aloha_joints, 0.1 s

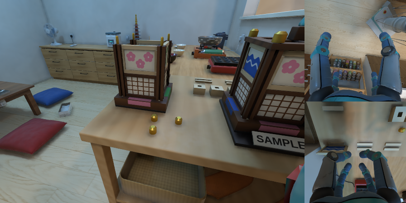R joints 62 124 -99 78 124 -66 -33, 179 -766 141, 0 -1 -100, 99 -17 0, 30, tips 0 -21 123, 22 0 123, 0 21 123, -22 0 123. L joints 111 102 -81 115 -62 103 -51, 338 407 332, 0 0 -100, 0 -100 0, 126, tips 0 73 123, 73 0 123, 0 -73 123, -73 0 123. Torso joints 392. Base. Head -41 30. Camera 145 -59 229, 66 -57 -50, -65 -76 0
[1.935, 1.780, -1.419, 2.013, -1.075, 1.801, -0.890, 1.00, 0.000, 0.073, 0.123, 0.073, 0.000, 0.123, 0.000, -0.073, 0.123, -0.073, 0.000, 0.123, 1.076, 2.161, -1.723, 1.361, 2.170, -1.150, -0.571, 0.23, 0.000, -0.021, 0.123, 0.022, 0.000, 0.123, 0.000, 0.021, 0.123, -0.022, 0.000, 0.123, 0.392, 0.000, 0.000, 0.000, -0.711, 0.522]

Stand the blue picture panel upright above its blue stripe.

[1.935, 1.779, -1.419, 2.013, -1.076, 1.801, -0.889, 1.00, 0.000, 0.073, 0.123, 0.073, 0.000, 0.123, 0.000, -0.073, 0.123, -0.073, 0.000, 0.123, 1.074, 2.111, -1.871, 1.169, 2.325, -1.132, -0.792, 0.23, 0.000, -0.022, 0.123, 0.022, 0.000, 0.124, 0.000, 0.021, 0.123, -0.022, 0.000, 0.123, 0.392, 0.000, 0.000, 0.000, -0.710, 0.522]
